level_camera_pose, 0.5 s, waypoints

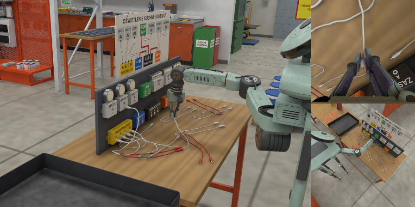R 119 660 1747, -4 99 16, -97 0 -25, 11. Base. Camera 729, 1 32 95, 100 -3 0
R530665687496599516403500475011 B500500500

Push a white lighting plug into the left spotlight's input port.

R535675691499599517401500489000
